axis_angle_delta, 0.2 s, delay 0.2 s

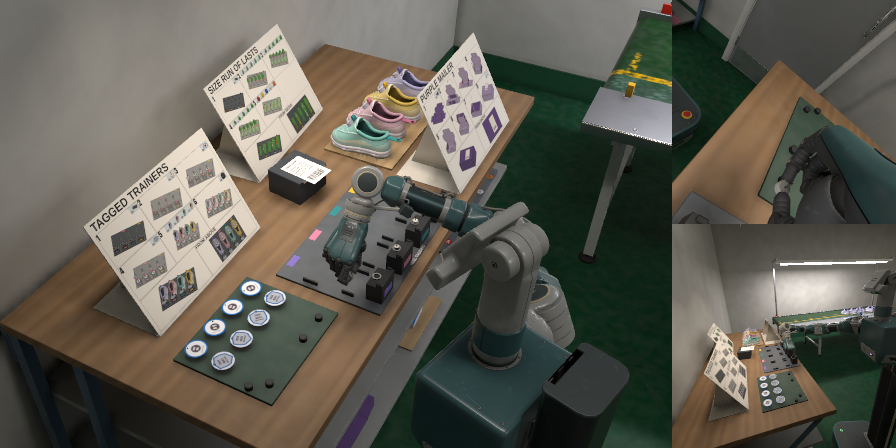R 518 -189 924, 1 0 -100, -27 96 0, 3, tips 18 34 106, 18 58 108, 7 45 64, -10 42 57, -22 41 52. Base. Camera -296 718 2115, 52 -55 -65, -72 -69 0

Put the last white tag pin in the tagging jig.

position: -0.6 -7.9 -2.7; rotation: -0.95 0.30 0.10 0.6; gripper: 0.0; thumb: 0.0 0.2 -0.1; index: 0.0 -0.4 -0.1; middle: 0.0 0.0 0.0; ring: 0.0 0.0 0.0; little: 0.0 0.0 0.0
base: 0.0 0.0 0.0
